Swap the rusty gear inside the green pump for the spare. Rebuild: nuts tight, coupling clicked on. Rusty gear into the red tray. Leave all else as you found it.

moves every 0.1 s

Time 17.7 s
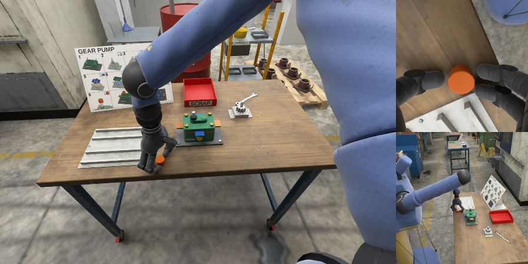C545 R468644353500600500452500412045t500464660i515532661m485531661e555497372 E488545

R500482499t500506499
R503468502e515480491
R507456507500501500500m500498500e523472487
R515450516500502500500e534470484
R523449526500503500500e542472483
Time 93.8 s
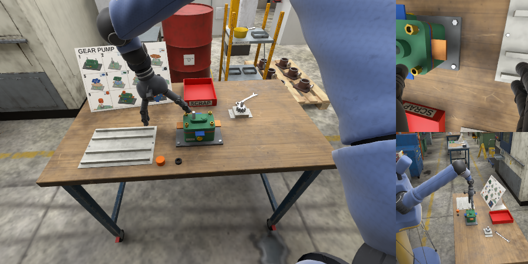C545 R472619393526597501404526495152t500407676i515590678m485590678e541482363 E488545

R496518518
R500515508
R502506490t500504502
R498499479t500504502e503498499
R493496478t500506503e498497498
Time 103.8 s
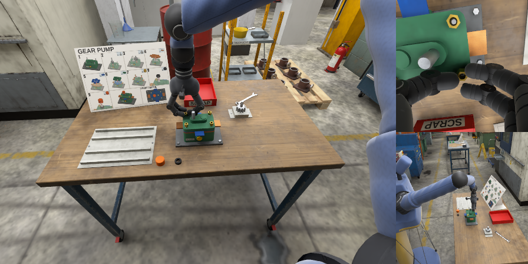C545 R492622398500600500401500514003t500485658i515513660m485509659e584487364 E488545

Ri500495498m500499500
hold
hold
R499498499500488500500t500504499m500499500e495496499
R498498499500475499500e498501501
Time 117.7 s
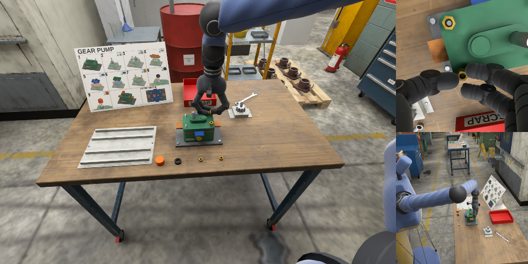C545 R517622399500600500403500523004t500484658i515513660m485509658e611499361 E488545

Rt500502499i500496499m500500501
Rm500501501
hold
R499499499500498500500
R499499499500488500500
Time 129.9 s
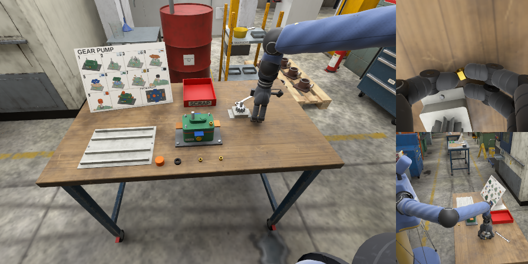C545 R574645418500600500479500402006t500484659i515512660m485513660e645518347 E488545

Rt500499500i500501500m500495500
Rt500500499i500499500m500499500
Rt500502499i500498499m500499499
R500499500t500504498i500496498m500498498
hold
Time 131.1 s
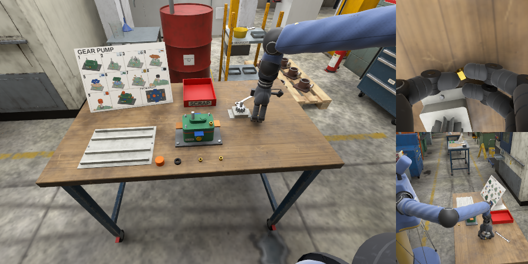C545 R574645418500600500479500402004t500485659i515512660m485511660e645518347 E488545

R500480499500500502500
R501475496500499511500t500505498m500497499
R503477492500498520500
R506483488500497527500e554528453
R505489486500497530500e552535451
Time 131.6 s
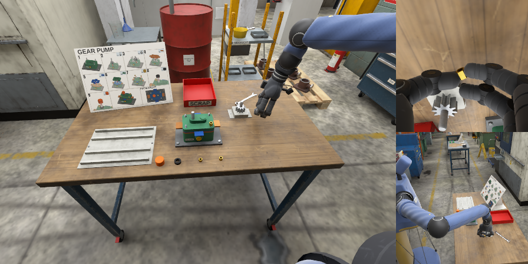C545 R575635415472596500483495402001t500486659i515512661m485507659e660523333 E488545

R505493486499497532500e546537452
R504495486498497533500
R505498486498497533500
R505501487498497533500
R505508489498497527500
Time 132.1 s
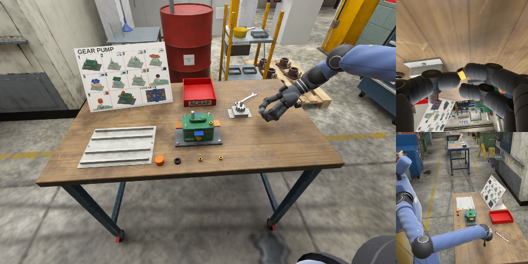C545 R575633409426567494494485401001t500486659i515512661m485507659e678540312 E488545

R503514493498498519500
R500516496499499510500
R500515498
R499508498i500493497
hold
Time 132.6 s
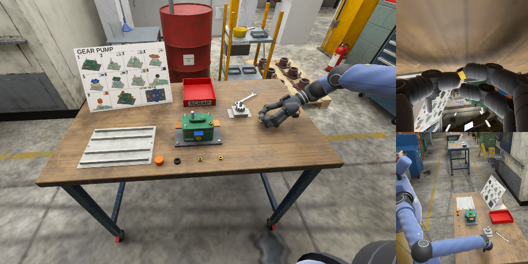C545 R576640408418557492497482402001t500486659i515512661m485507659e679547311 E488545

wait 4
R499498500
hold
hold
R499498499
hold
hold
R499499499
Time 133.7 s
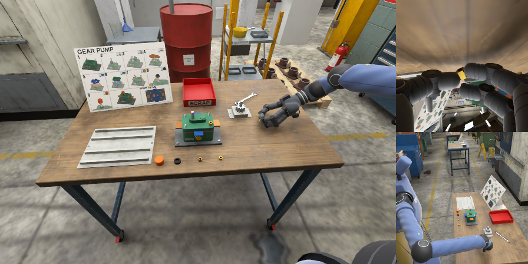C545 R576640408418557493497483402001t500486659i515512661m485507659e679547311 E488545

R499500499
R499501499
R499502499
R500502499
R500501498
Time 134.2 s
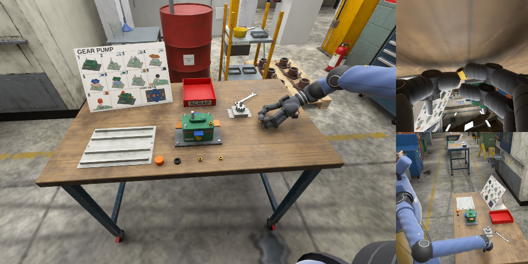C545 R576641408418557493497483402001t500486659i515512661m485507659e679547311 E488545

R499498499
R499498499
hold
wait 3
Rt500504498i500494497
Rt500502499i500498499
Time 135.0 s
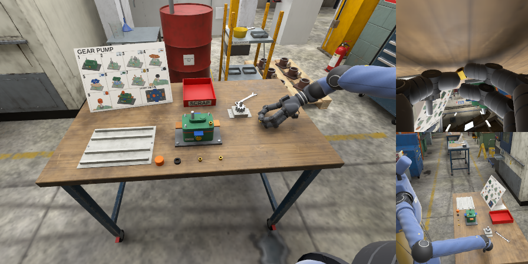C545 R576641408418557493497483402001t500486659i515512661m485507659e679547311 E488545

Rt500499500i500501500
Rt500498500i500502500m500502500
Rt500496500i500503500m500504500
Rt500495500i500505500m500505500
Rt500489500i500511500m500514501
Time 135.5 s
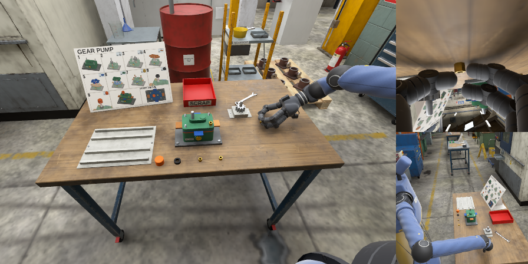C545 R576641408418557493497483402010t500481660i515516661m485511659e679547311 E488545

Ri500511499m500515501
Rt500493499
Rt500498499
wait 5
Rm500501500
R500499498
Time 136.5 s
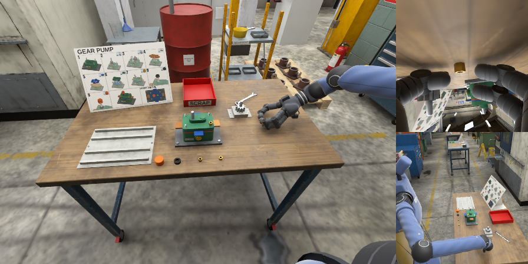C545 R576641408418557493497483402030t500473659i515526660m485525660e679547311 E488545

hold
R500498498
hold
hold
R499489499t500503500i500497500m500498500
R499481499500500498500t500503499i500498499
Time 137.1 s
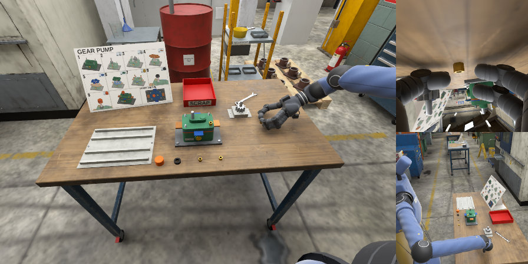C545 R576640408418557493497483402029t500474659i515525660m485525660e680547310 E488545

R497478499502500488500t500509496i500492497m500493497e497492503
R495481498503500476500t500501499i500498499m500499499e492485512
R494485498503500468500t500507497i500493498m500493498e485477523
R494489498503500465500t500497503i500501502m500501502e476470533
R495492498503499465500t500502500i500497500m500497500e469466540
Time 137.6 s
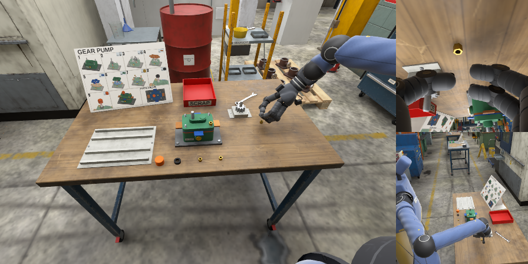C545 R575633408446584496490490401016t500480656i515519658m485519658e675538317 E488545

R495494498503499465500t500496503i500503502m500502502e461459545
R495495499502500466500t500498501e454455548
R496497499502500467500m500502501e448458549
R498497498501500476500
R499498498
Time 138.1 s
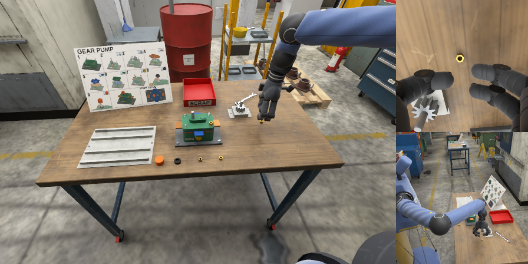C545 R576632408496600500488499401021t500477658i515521660m485521660e656519337 E488545

R500498498500500496500
hold
hold
R498492499
R498483499
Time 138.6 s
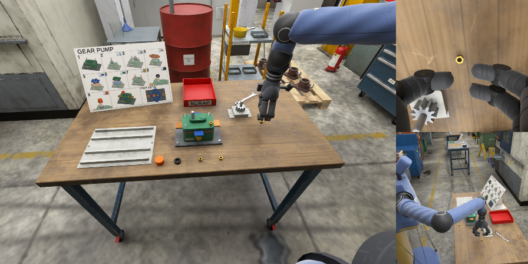C545 R576632408499600500488500401022t500477658i515521660m485522660e654518338 E488545

R490473495500504500500
R479468489500509500500e490477501
R465469482500513499500e482468505
R454472477500515499500e477473510
R447480473499516499500e476484515
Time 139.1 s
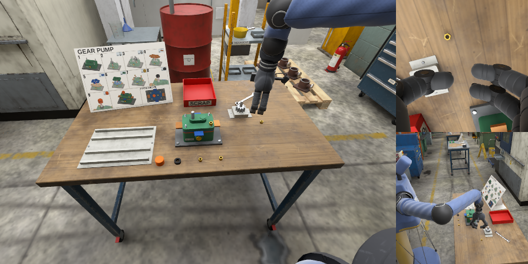C545 R563617402500600501471501404022t500477658i515521660m485522660e648506340 E488545

R445484472499517500500e470477515
R446488472499517500500e467473514
R445490471499517500500e466479516
R445494472499516501500e467490518
R447497473499516501500e468495519
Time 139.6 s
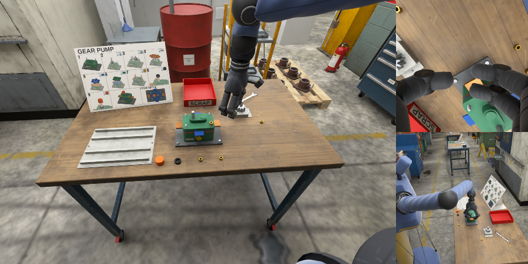C545 R535611388501600500444501417022t500477658i515521660m485522660e630495348 E488545

R454502476499515501500e470499518
R460505479500514501500
R471513485500511501500
R484519492499507501500
R495521496
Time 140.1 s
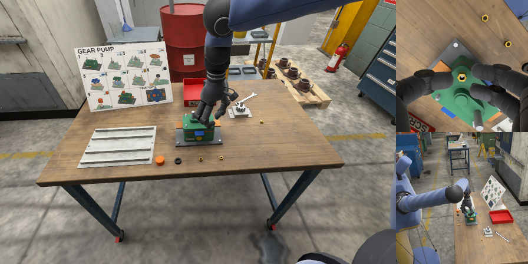C545 R519615380501600500428501431022t500477658i515521660m485522660e617496357 E488545

R499517498
R500510498
R499503499501500500500
hold
hold
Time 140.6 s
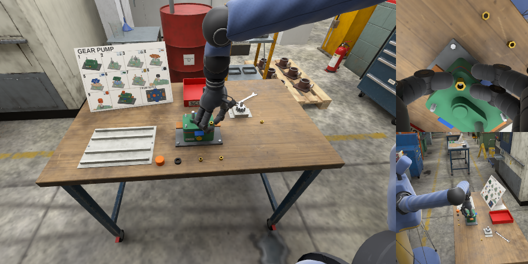C545 R518622379501600500427500432022t500477658i515521660m485522660e616499359 E488545

R499498499t500503500i500498500m500499500
R500497500500500501500t500506500i500495500m500495500
hold
Rt500504500i500495500m500495500
Rt500503500i500495500m500495500
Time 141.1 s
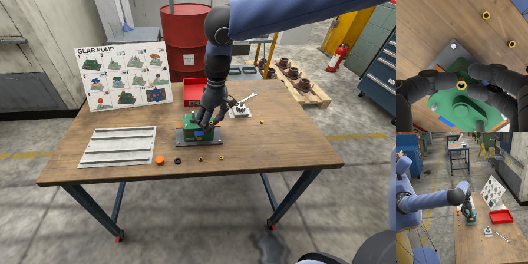C545 R518621380500600500427500432011t500483658i515517660m485517660e618499358 E488545

Ri500495500m500495500
Rt500503500i500495500m500495500
Rt500498500i500495500m500495500
Ri500495500m500501500
Rt500501499i500500499m500499499
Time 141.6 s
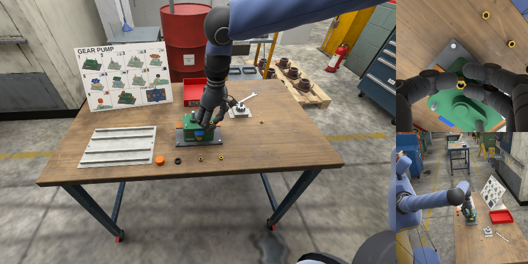C545 R518621380500600500427500432006t500483659i515509660m485513661e618499358 E488545

Rt500504498i500500499m500498499
Rt500506497i500499498m500496498
Rt500504498
Rt500504498m500495498
Rt500503499i500500501m500496498
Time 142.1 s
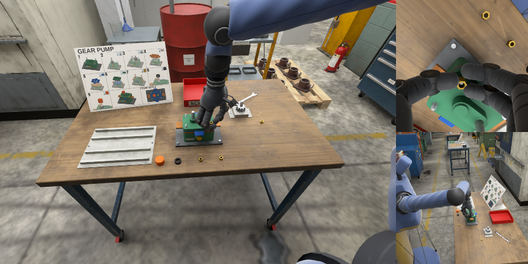C545 R518621380500600500427500432004t500484658i515508658m485513660e618499358 E488545

Rt500502500i500501501m500497499
R499499499500498500500
R499498499500488500500t500502499e500497499
R500498500500477500500
R500497500500471500500
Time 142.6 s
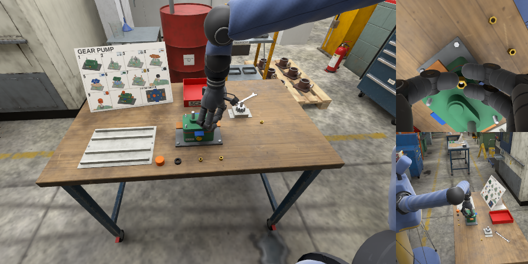C545 R518621380500600499443499418004t500484659i515509659m485513661e617498358 E488545

R501495500500472500500t500503498m500496498
R501488499501483500500i500499499e501493495
R503482496501497500500t500504498e506491492
R515483484500512500500e520495486
R530491472500523500500t500502499i500501500m500497498
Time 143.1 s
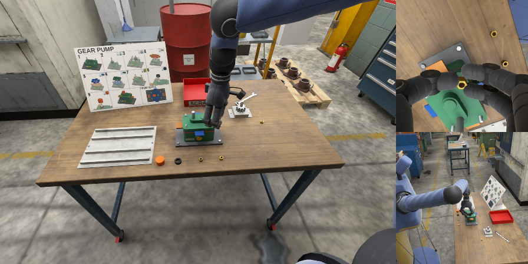C545 R521616378500600500455500411004t500485659i515508658m485513661e621494354 E488545

R541505464500528500500
R544517461500529500500i500500501m500496498e546521479
R541528463499527499500t500503498i500499500e541525483
R534533468499524499500m500495498e534528487
R525537476499518499500t500504498e525528493
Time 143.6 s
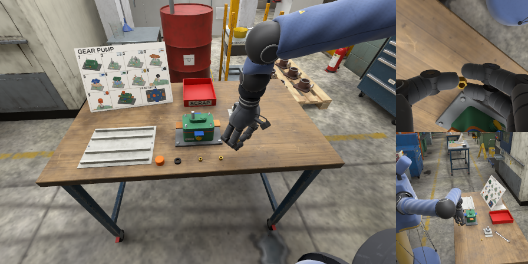C545 R543628359500600500417500445004t500485659i515508659m485513660e642504345 E488545

R516537483500513499500i500499499m500494497e516527499
R508534491500508499500e506524505
R502529496500504500500t500505497i500498499e502520506
R500521499t500505498e502514504
R500514498
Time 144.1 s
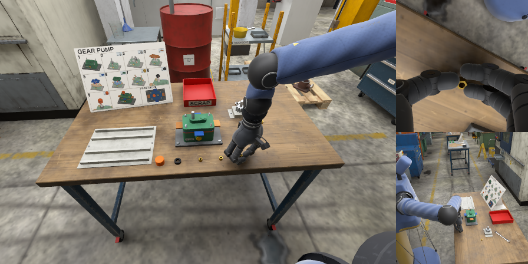C545 R546643356500600500412500453003t500485659i515507658m485513661e644515346 E488545

R500506498
Rt500503498i500501501
Rt500502499i500502502m500495498
hold
Rt500501499i500501500m500497498
R499499499i500499499m500499499
R499500499t500499500i500500499m500501500
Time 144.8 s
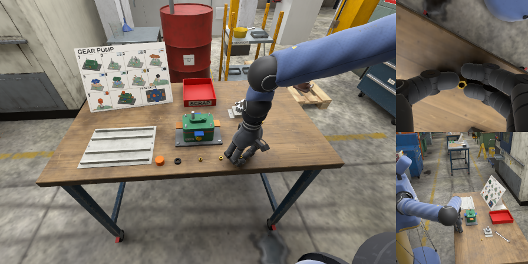C545 R546645355500600500412500453003t500485659i515508659m485513661e644516347 E488545

Rt500498500i500502499m500502500
Rt500496500i500503500m500504500
Rt500495500i500505500m500505500
Rt500493500i500512501m500508500
Rt500495500i500511501
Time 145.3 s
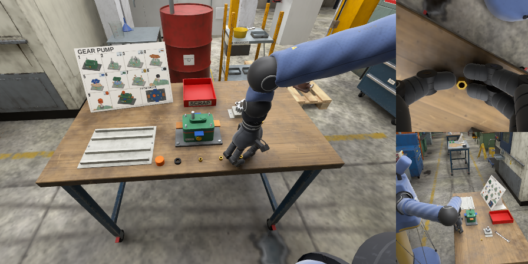C545 R546645355500600500412500453014t500479659i515513658m485519660e644516347 E488545

R499497499
R499492499i500504501
R499485499m500499500
R499480499
R499480498t500501500
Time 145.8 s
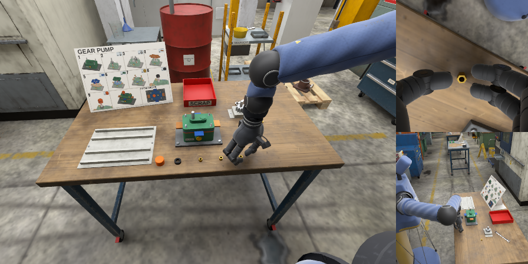C545 R546640355500600500412500453023t500476659i515521660m485522660e645514345 E488545

R499487498
R499495499
hold
hold
hold
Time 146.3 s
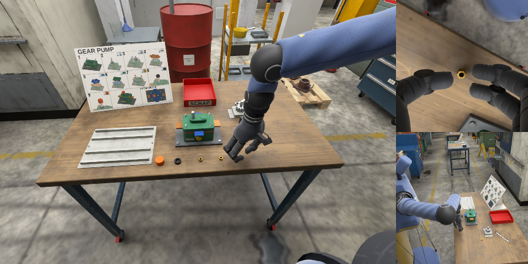C545 R546637355500600500412500453022t500477659i515521660m485522660e645512345 E488545

R499497498t500499500m500501500
R499488499t500491500i500509501m500509500
R498477500500501500500t500485504i500518508m500518507e504487491
R492465505500503500500t500482513i500523518m500522517
R482459511500506500500t500473517i500527516m500527516
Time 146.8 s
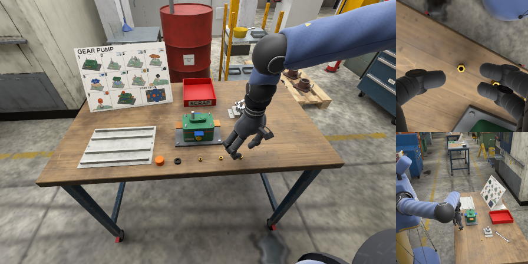C545 R545629356500600500411500455052t500463664i515538669m485538668e645507342 E488545

R469460522500509499500t500472512i500521508m500521508
R457467531500511499500t500471506i500526503m500527503e461475519
R451475536499513500500t500473501i500525501m500528501e454478522
R449481537500513500500t500480500i500522500
R450487536500513500500i500513499m500512499
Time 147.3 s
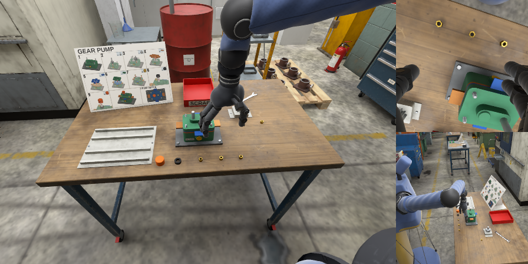C545 R525614373501600499403500474134t500421677i515576679m485578679e625495352 E488545

R452492534501512500500
R457497531501512501500e460499519
R463504527501511501500
R476514517501507501500
R488522508501504500500
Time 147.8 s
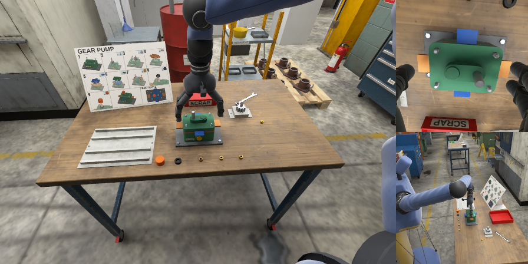C545 R506613387501600499400500492143t500417677i515582678m485582678e604495362 E488545

R497523502
R500517499501501501500
R500509498
hold
hold
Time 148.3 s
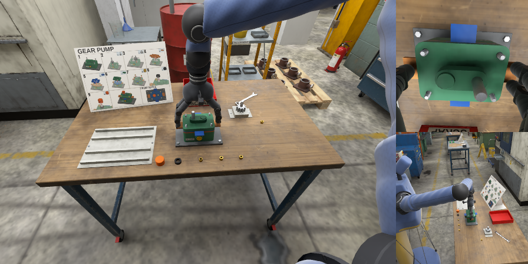C545 R504622388500600500400500495143t500417677i515582678m485582678e603500365 E488545

hold
Rt500505500i500496500m500495500
R500498498501499500500t500506500i500495500m500494500
Ri500495500
R500498498i500495500m500495500
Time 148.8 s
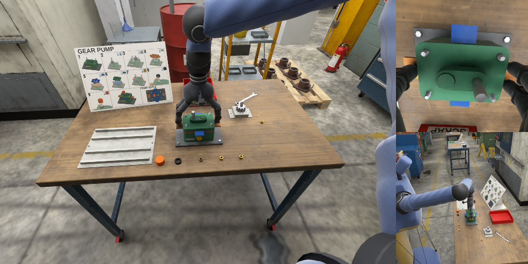C545 R504622388500600500400500494131t500422677i515577678m485576678e603499364 E488545

Rt500501500i500495500m500495500
Rt500502500i500495500m500495500
Rt500503500i500495500m500499500
Rt500504500i500500501
Rt500499500i500499500m500498500
Rt500510502i500490502m500489502
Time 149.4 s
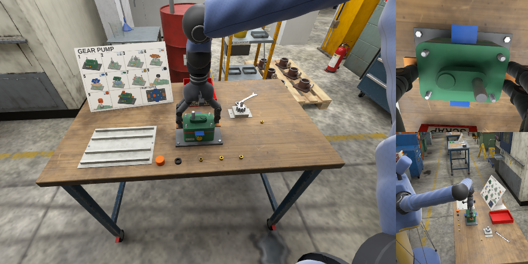C545 R504622388500600500400500494126t500425677i515574678m485574678e604500364 E488545

Rt500521502i500480501m500480502
Rt500531501i500474501m500474501
Rm500475501
Rt500531501i500475501m500474501
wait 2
R500497499
R500494499
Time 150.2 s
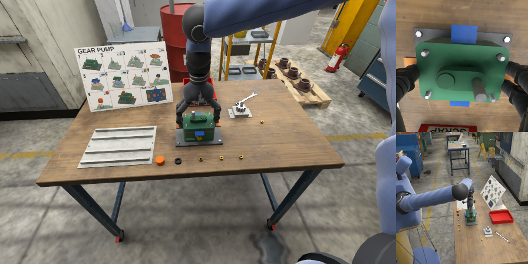C545 R505622388500600500400500494121t500427677i515571678m485571678e603499364 E488545

R500486499
R499476499e502488494
R499467498e503482491
R499459498
R499459498
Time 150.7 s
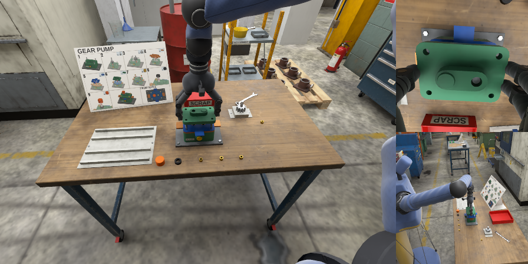C545 R505612388500600501400500494121t500427677i515571678m485571678e605494361 E488545

R494463497e495474488
R474475488e474470493
R452483479e456477502
R438493472e447491511
R437502471e445501514
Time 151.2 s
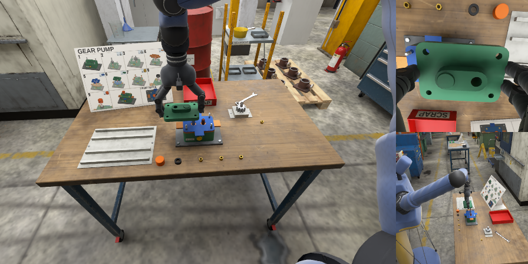C545 R485603380501600501400501494121t500427677i515571678m485571678e590482360 E488545

R439509471e445505514
R441512471e444508512
R442515472e443511511
R443518473e443515510
R446523474e445520510
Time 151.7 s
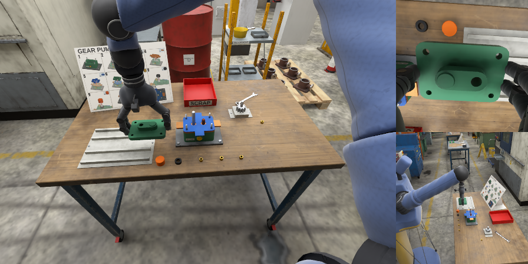C545 R456613366501600501400501494121t500427677i515571678m485571678e559486367 E488545

R452527477e450522508
R462530482e459523507
R473530487e469524507
R486528492e484531511
R494525496e494532512
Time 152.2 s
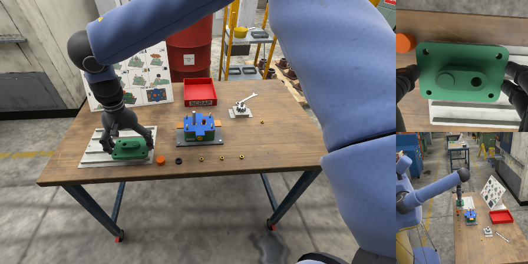C545 R441630360501600501400501494121t500427677i515571678m485571678e539498371 E488545

R499519499e498522508
R500511500e498512504
R499503498e499506502
R499497499e501503501
Re498501500
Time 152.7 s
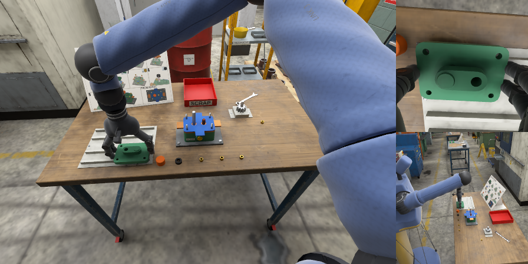C545 R441636360499600501400499494121t500426677i515570678m485571678e539505373 E488545

hold
R500500499t500523501i500481501m500481501
R500501499t500508501i500494501m500494501
Rt500499500i500501500m500501500
Rt500498500i500502500m500502500
Rt500497500i500503500m500503500
Rt500496500i500504500m500504500
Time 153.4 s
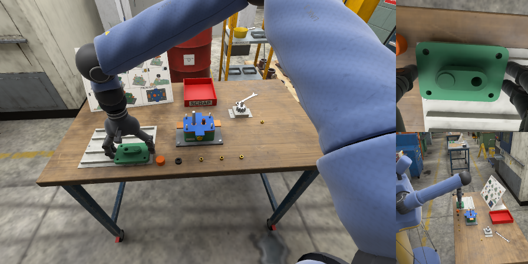C545 R441636360499600500400499494127t500423677i515573678m485573678e539506374 E488545

Rt500491500i500511500m500509500
Rt500494500i500512500
R499494498i500510500
R499482498t500495499i500509499m500506500e500487495
R504468501500495499500t500496500i500504500e509477493
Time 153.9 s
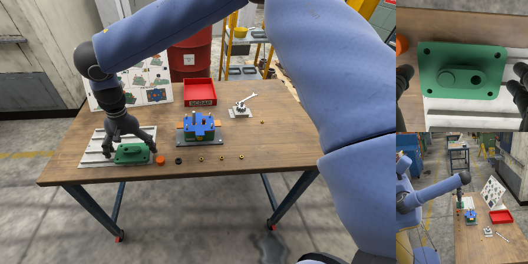C545 R441633360500600501400500494148t500415677i515588678m485584678e539503373 E488545

R513457505500486500500i500499500e520469490
R527456511500477500500t500499500
R542462518500469500500
R553471524500464499500e555474490
R559479526500462499500e557478488
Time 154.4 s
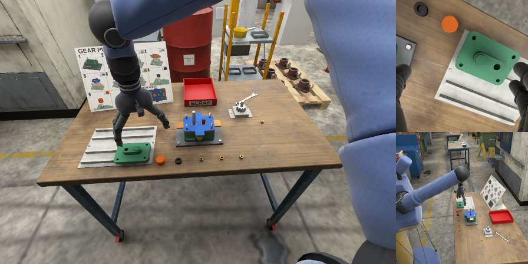C545 R457614367499600501412500452152t500412677i515587678m485587678e559487367 E488545

R560486527500462499500e556483488
R560491527500461499500e554489488
R560495527500462499500e551492488
R559501525500462499500e548497488
R555506524501463499500e542500490
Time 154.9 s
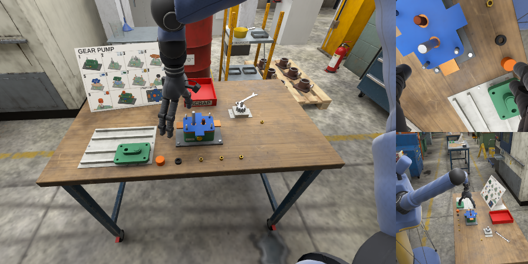C545 R489611381499600499464499407152t500412677i515587678m485587678e587481360 E488545

R548512521501466499500e533504493
R535517516501473499500
R519525509501482499500
R506526503501491499500e506528513
R500521500501497499500e505531514
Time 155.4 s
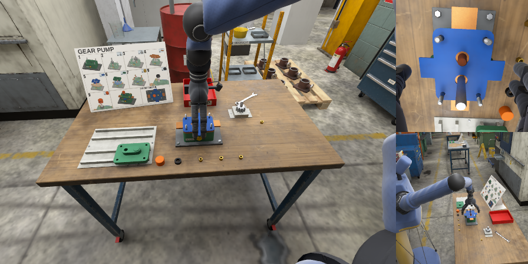C545 R504621388499600500505500400152t500412677i515587678m485587678e598487360 E488545

R500513499
R500505498
hold
hold
hold
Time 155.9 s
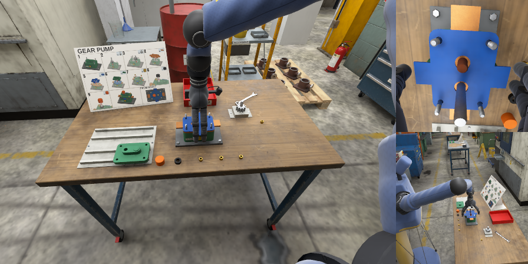C545 R504625388500600500506500400152t500412677i515587678m485587678e599491362 E488545

R499499499t500505500i500494500m500495500
R498499498499500499500
Ri500495500m500495500
Rt500503500i500495500m500495500
Ri500495500m500495500
